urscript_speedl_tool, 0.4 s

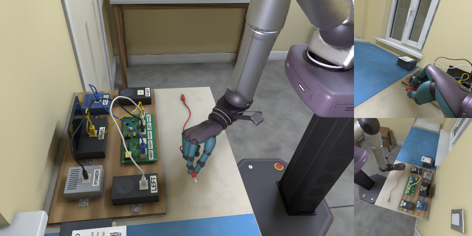R 64 578 435, -21 81 -54, -81 -45 -37, 1, tips 14 35 124, 16 56 126, 6 45 62, -10 43 56, -22 42 51. Base. Camera 656, 2 68 74, 100 -3 0

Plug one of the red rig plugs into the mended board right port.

speedl(in_tool([-0.115, 0.033, -0.050, -0.24, -0.81, -1.09]), a=5)
rq_move(254)
set_thumb([0.001, 0.023, -0.011])
set_index([0.003, -0.019, -0.010])
set_middle([0.000, 0.000, 0.000])
set_ring([0.000, 0.000, 0.000])
set_little([0.000, 0.000, 0.000])
set_base([0.000, 0.000, 0.000])
